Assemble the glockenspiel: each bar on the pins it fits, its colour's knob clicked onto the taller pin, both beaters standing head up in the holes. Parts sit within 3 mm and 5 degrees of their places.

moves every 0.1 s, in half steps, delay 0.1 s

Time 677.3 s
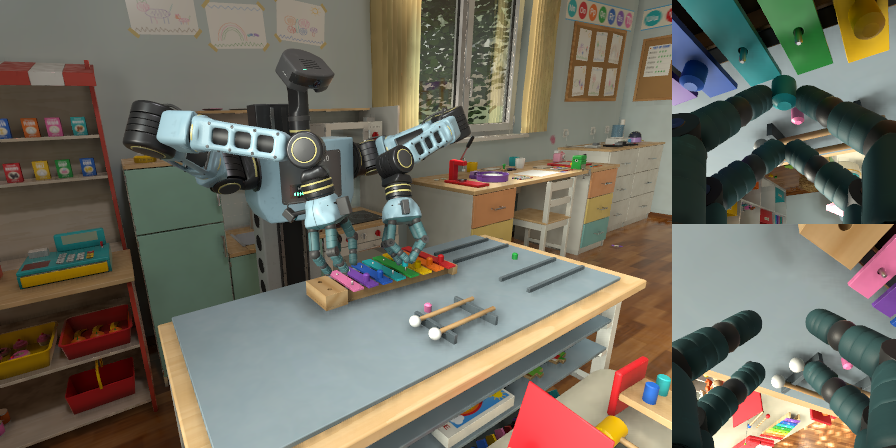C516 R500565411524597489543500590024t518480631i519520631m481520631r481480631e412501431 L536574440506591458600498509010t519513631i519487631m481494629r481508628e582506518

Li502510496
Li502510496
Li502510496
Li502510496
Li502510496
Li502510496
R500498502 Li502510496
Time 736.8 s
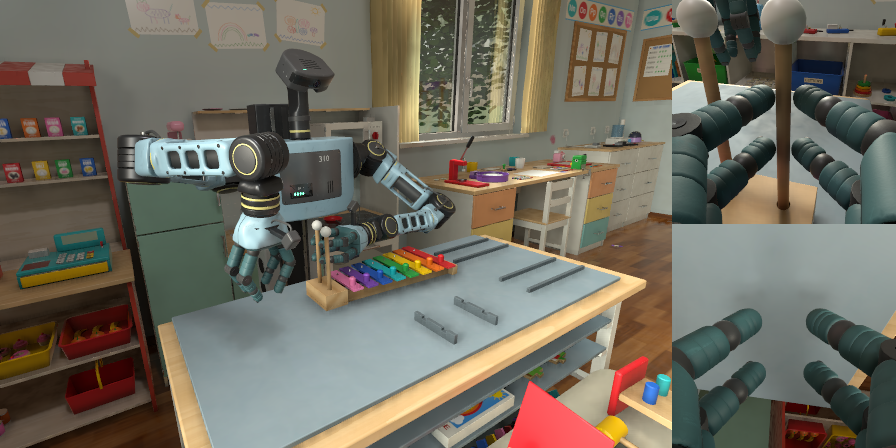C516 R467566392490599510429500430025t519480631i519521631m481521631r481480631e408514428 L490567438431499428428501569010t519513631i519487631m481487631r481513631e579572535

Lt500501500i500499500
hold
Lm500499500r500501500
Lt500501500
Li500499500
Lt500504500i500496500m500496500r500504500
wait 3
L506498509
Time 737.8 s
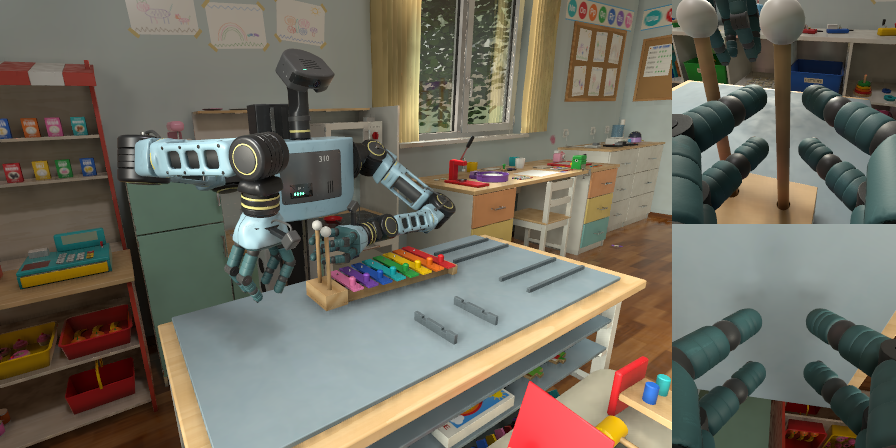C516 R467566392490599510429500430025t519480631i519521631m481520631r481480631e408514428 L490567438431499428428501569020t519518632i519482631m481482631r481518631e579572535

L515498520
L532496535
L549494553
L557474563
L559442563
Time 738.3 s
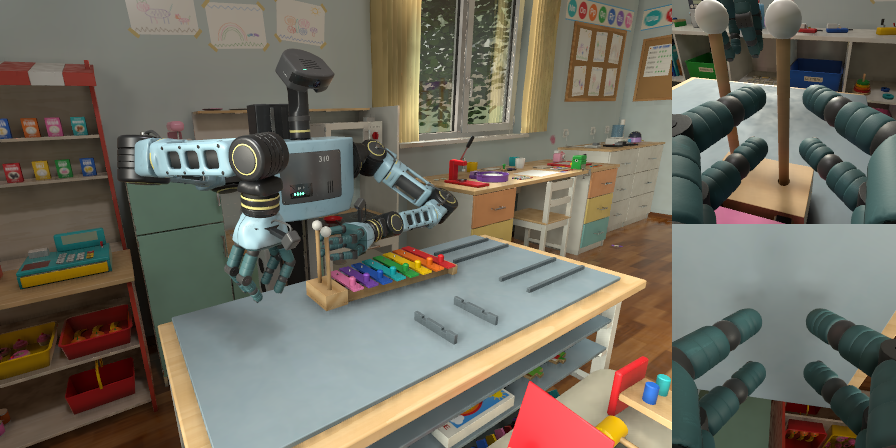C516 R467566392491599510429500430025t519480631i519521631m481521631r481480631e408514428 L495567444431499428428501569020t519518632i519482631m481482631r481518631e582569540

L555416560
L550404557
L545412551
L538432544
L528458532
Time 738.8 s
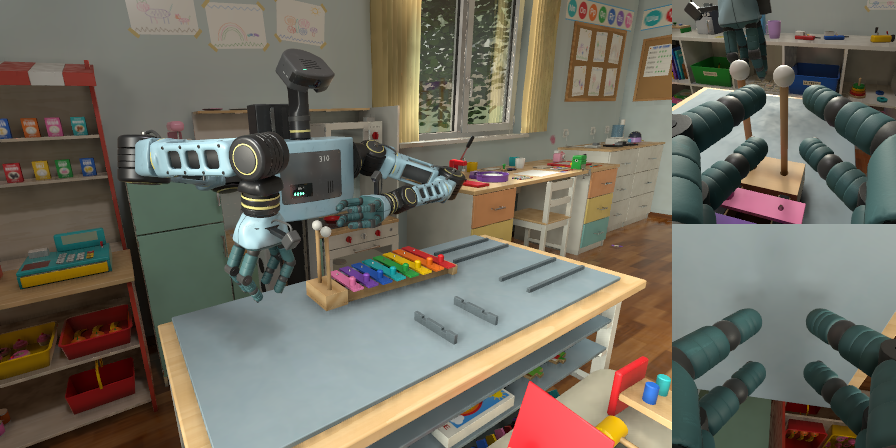C516 R467566392490599510429500430025t519480631i519521631m481520631r481480631e408514428 L507550456431500428428501569020t519518632i519482631m481482631r481518631e593549555

L515478518
hold
hold
L500498502
hold
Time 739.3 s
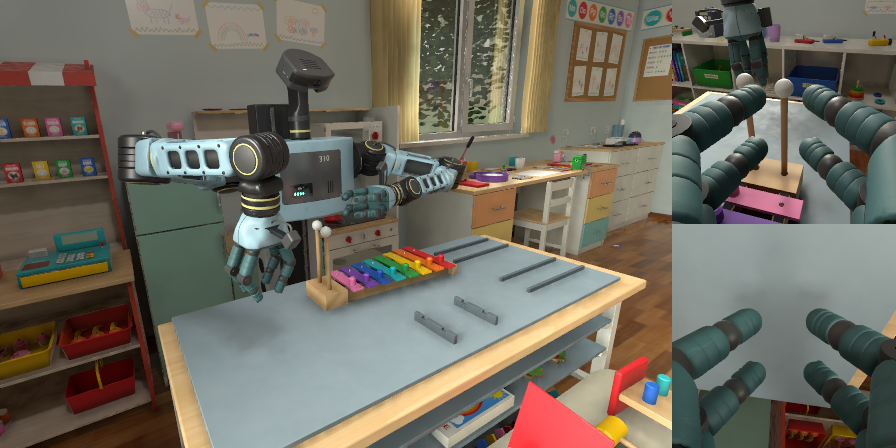C516 R467566392490599510429500430025t519480631i519521631m481520631r481480631e408514428 L509547458431499428428501569020t519518632i519482631m481482631r481518631e594545558

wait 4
L498500502
L496500503
hold
hold
hold
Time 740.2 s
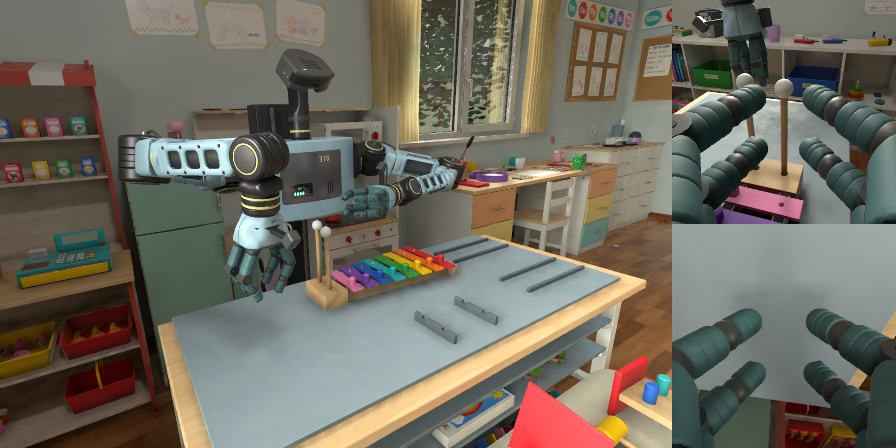C516 R467566392490599510429500430025t519480631i519521631m481520631r481480631e408514428 L509547458431499428428501569020t519518632i519482631m481482631r481518631e594545558

L496502488t500498499i500502499m500502499r500499499
L491510473t500497499i500503499m500504499r500497499
L488530449502500500500t500499500i500501500m500501500r500499500
L483554432t500499500i500502500m500502500r500498500
L481574422t500499500
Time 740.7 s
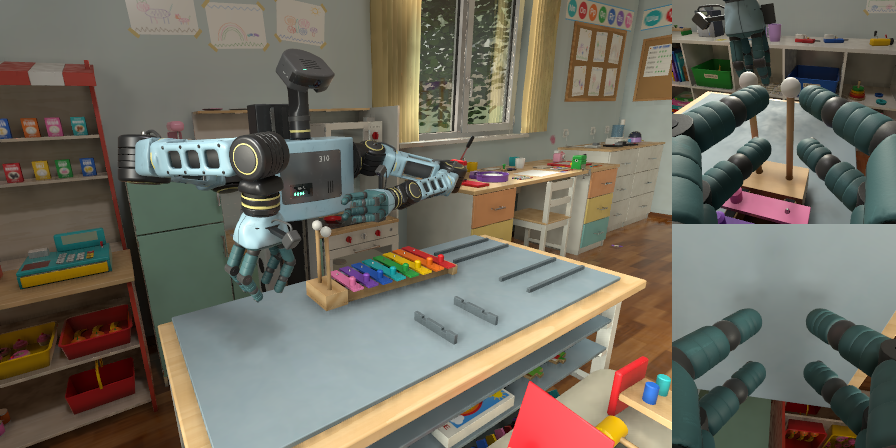C516 R467566392490599510429500430025t519480631i519521631m481520631r481480631e408514428 L507550453431499428428501569016t519516631i519484631m481484631r481516631e593547553

L479586420502498500500t500499500i500500501m500500501r500500501
L483584434m500499500
L486572452i500499500
L491548473
hold
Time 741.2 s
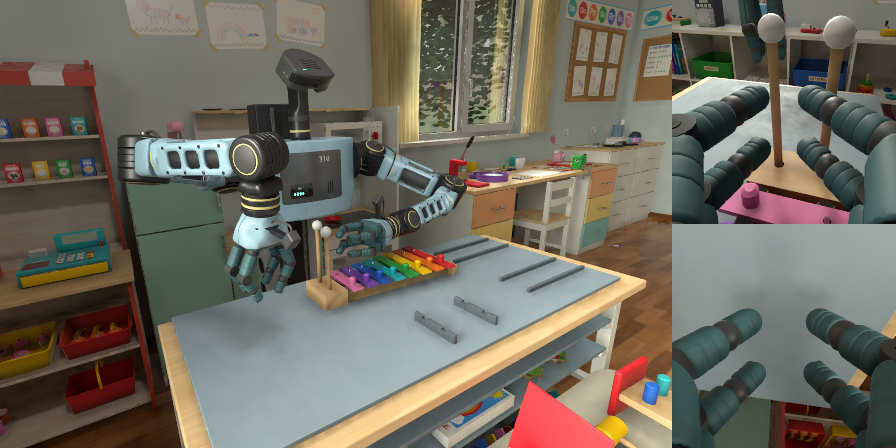C516 R467566392490599510429500430025t519480631i519521631m481520631r481480631e408514428 L504566439431500428428500569015t519516631i519484631m481484631r481516632e589557540

Lt500501500
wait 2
L500500502
hold
L502500502
hold
L502498502
hold
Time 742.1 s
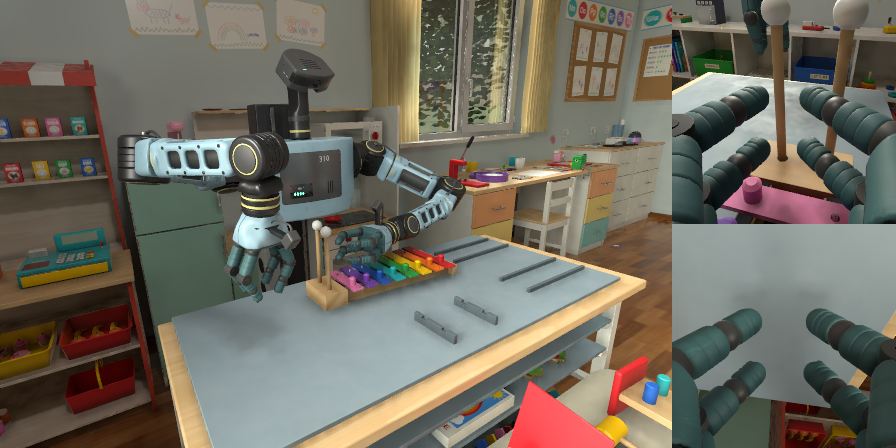C516 R467566392490599510429500430025t519480631i519521631m481520631r481480631e408514428 L504568437431500427427500569017t519516631i519484631m481484631r481516632e588559538

hold
hold
L492494489508500499500
L484492476516500497500
L472494464
L463498460
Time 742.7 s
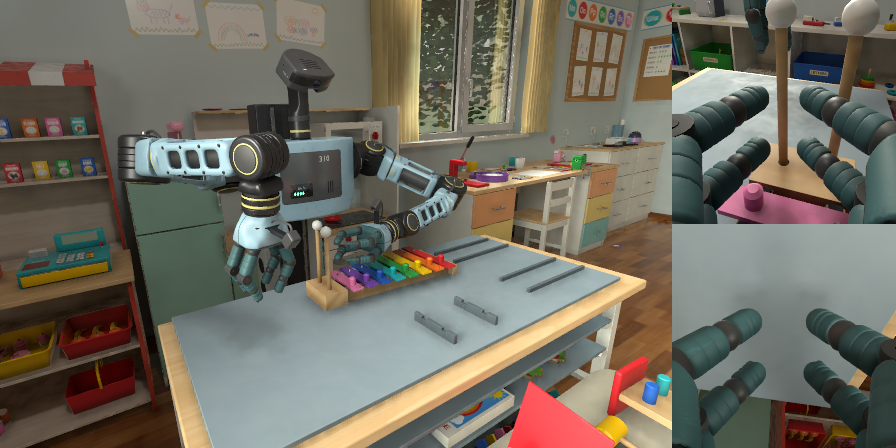C516 R467566392490599510429500430025t519480631i519521631m481520631r481480631e408514428 L503567435431504428427497569017t519516631i519484631m481484631r481516632e588558536

L461500460504500499500
L464500465
L473502474
L483500485
L491500493
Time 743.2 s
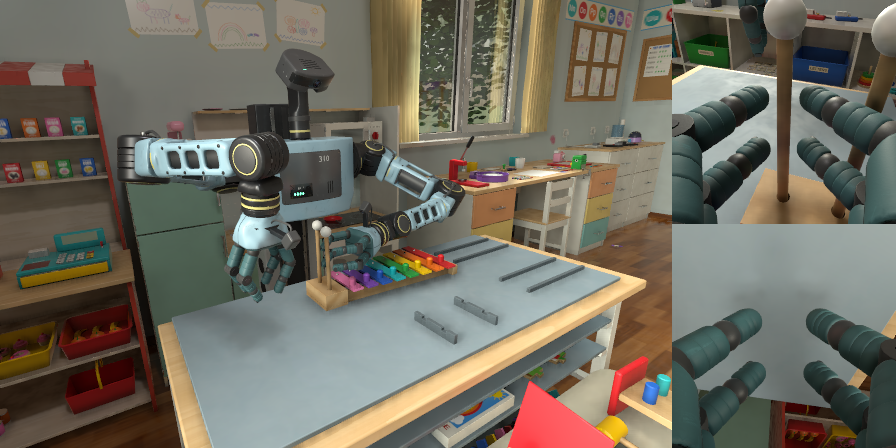C516 R467566392490599510429500430025t519480631i519521631m481520631r481480631e408514428 L496567428431506428428496569017t519516631i519484631m481484631r481516632e583559526

hold
hold
hold
Lt500495500i500505500m500505500r500494499
L500498502
Lt500495500r500494500
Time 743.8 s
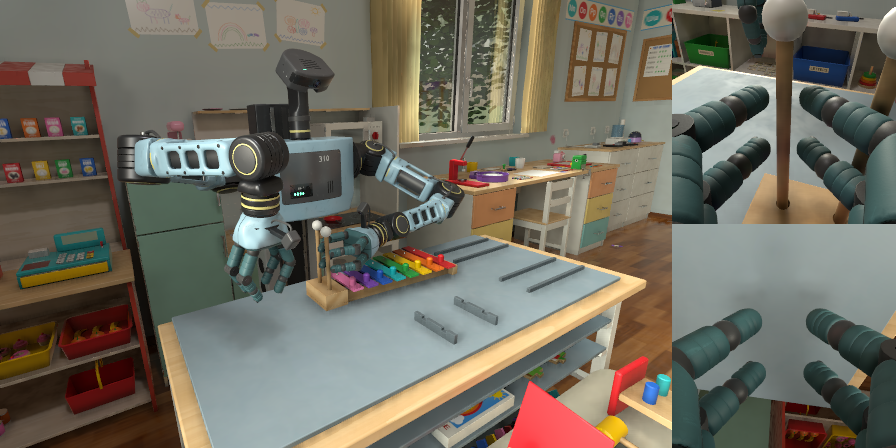C516 R467566392490599510429500430025t519480631i519521631m481521631r481480631e408514428 L495568427431506428428496569015t519516631i519484631m481484631r481516632e582560525

Lt500495500i500505500m500505500r500495500
Lt500495500i500505500m500505500r500495500
Lt500499499i500502499m500502499r500497499
L501500504496498501500t500499499
L501500506494498501500i500502498
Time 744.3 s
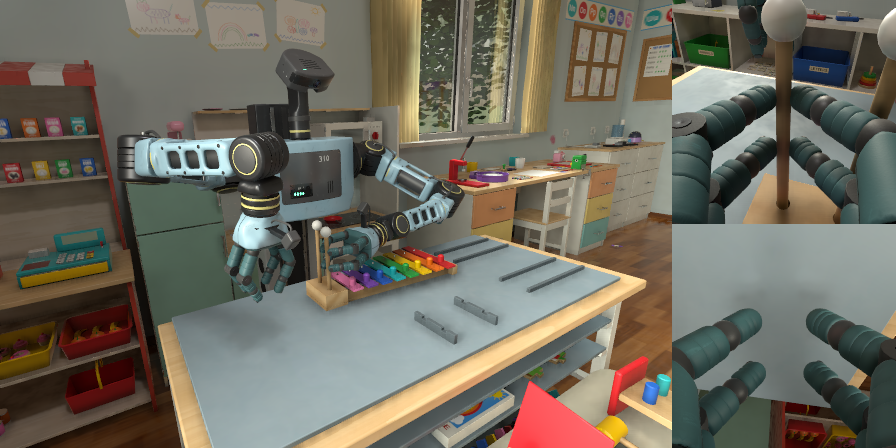C516 R467566392490599510429500430025t519480631i519521631m481521631r481480631e408514428 L495567427431506428428496569006t519511632i519488632m481488632r481511632e582560525

L501500508492500501500m500502499
L502500510490500502500
L502500510490500502500
L502500510492500501500
L501500508494500501500
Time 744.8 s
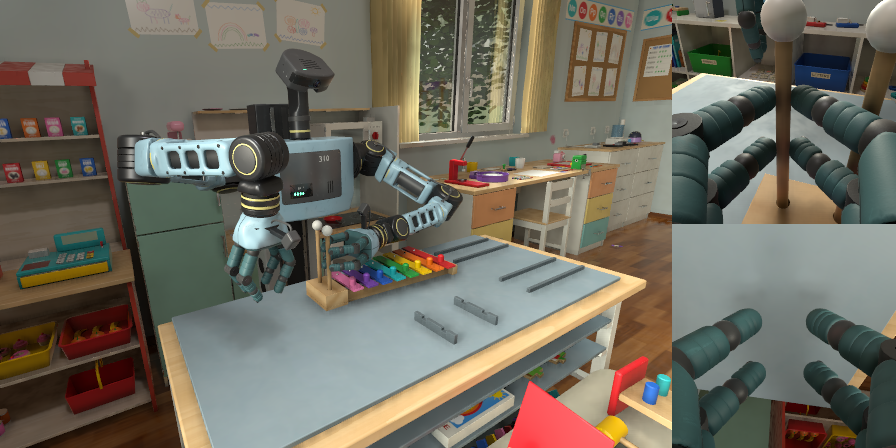C516 R467566392490599510429500430025t519480631i519521631m481520631r481480631e408514428 L495568428431502427427499569006t519511631i519488631m481488631r481511631e581564528

hold
hold
L498498502
hold
hold
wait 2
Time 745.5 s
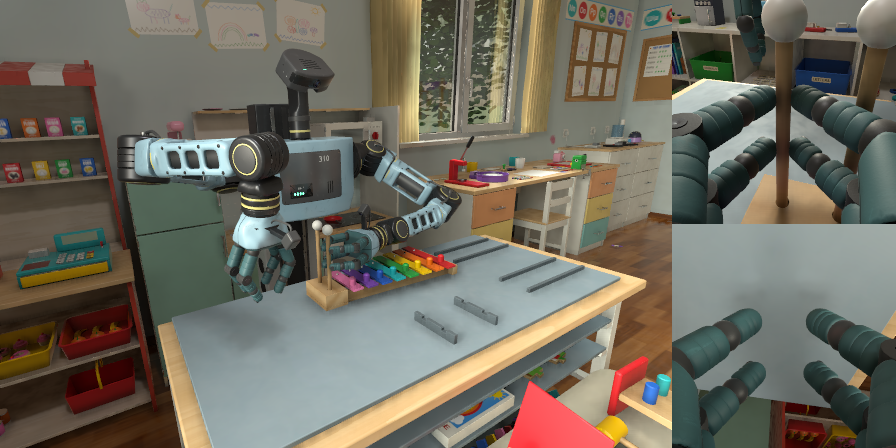C516 R467566392490599510429500430025t519480631i519521631m481521631r481480631e408514428 L495568428431500427427500569007t519511631i519488631m481487631r481511632e581565528

hold
hold
Lt500501500i500499500m500499500r500501500
hold
hold
Lt500501500i500499500m500499500r500501500
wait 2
Lt500501500
Li500499500m500499500r500501500
hold
Lt500501500
Li500499500
Lm500499500r500501500
Lt500501500
Li500499500
Lt500504500i500497500m500497500r500505499
hold
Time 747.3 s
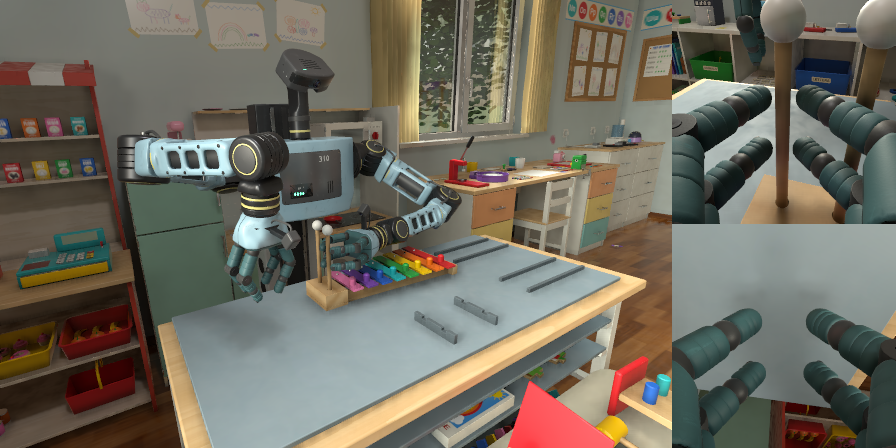C516 R467566392490599510429500430025t519480631i519521631m481521631r481480631e408514428 L495567428431500427427500569013t519515631i519485631m481485631r481514632e581565528

hold
hold
L506498509
L515498520
L530496536
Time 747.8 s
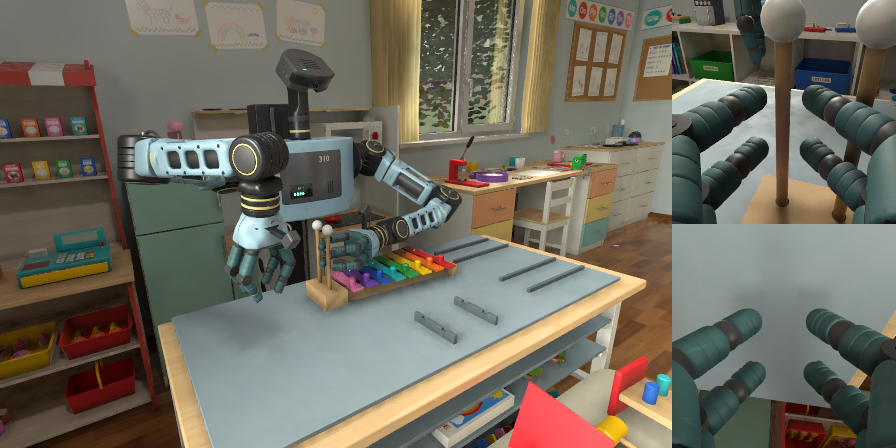C516 R467566392490599510429500430025t519480631i519521631m481521631r481480631e408514428 L496567429431500427427500569019t519518631i519482631m481482631r481518631e581565529

L547492553
L557472563
L560440565
L555414560
L550404557
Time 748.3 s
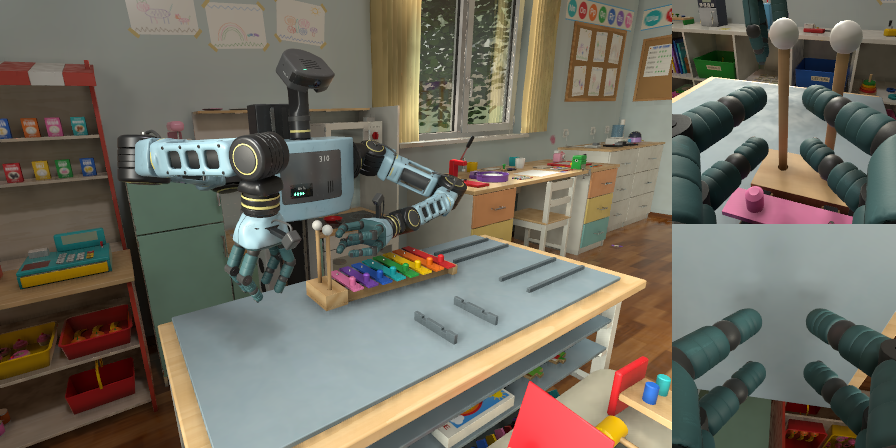C516 R467566392490599510429500430025t519480631i519521631m481521631r481480631e408514428 L506562439432500427427500568019t519518631i519482631m481482631r481518631e588558539

L545412551
L538432544
L528456532
L515476518
hold
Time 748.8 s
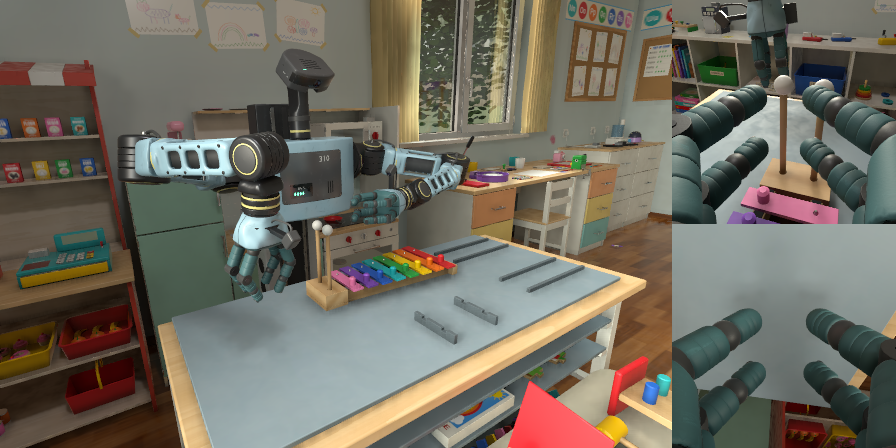C516 R467566392490599510429500430025t519480631i519521631m481520631r481480631e408514428 L514548448432500427427500568019t519518631i519482631m481482631r481518631e595541550

L501496504
hold
hold
hold
hold
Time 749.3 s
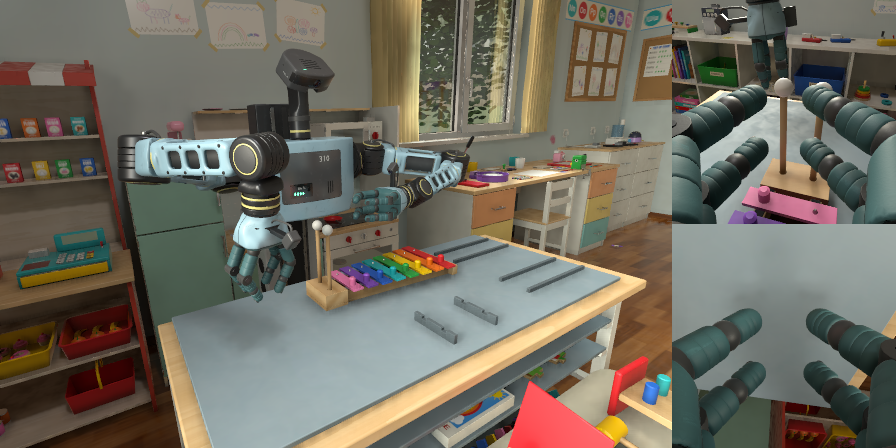C516 R467566392490599510429500430025t519480631i519521631m481520631r481480631e408514428 L514547449431500427427500569019t519518631i519482631m481482631r481518631e595539551

hold
hold
hold
hold
hold
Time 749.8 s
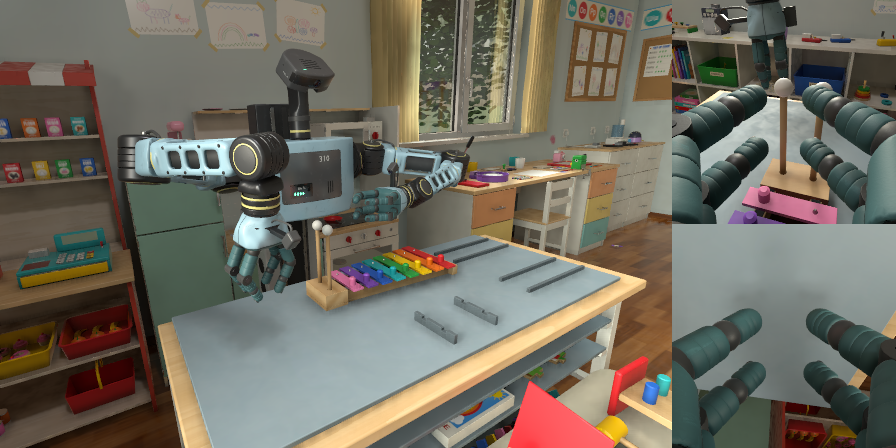C516 R467566392490599510429500430025t519480631i519521631m481520631r481480631e408514428 L514547449431500427427500569019t519518631i519482631m481482631r481518631e595539551

done
